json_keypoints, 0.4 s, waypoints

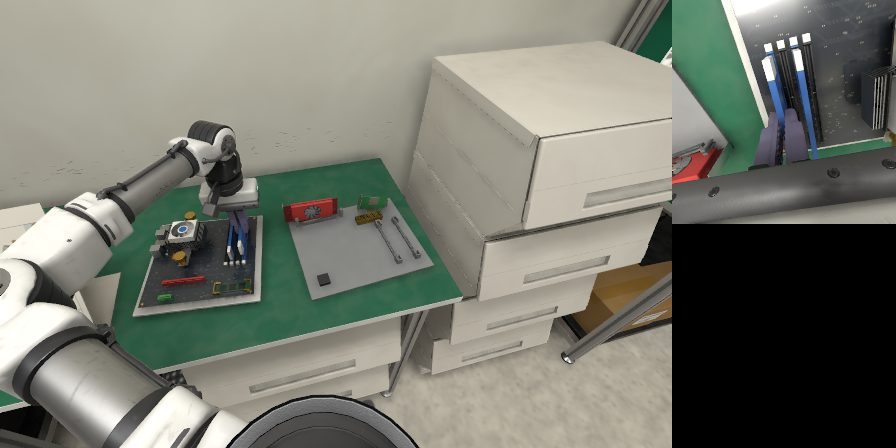R 763 157 65, -1 -2 -100, -3 100 -2, 5. Base. Camera 250 -8 595, 69 -7 -72, -10 -99 0
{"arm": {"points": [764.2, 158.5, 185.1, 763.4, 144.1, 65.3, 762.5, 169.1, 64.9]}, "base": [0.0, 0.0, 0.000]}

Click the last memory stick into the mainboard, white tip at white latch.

{"arm": {"points": [763.7, 155.4, 175.8, 763.0, 145.5, 55.8, 762.3, 165.5, 55.9]}}
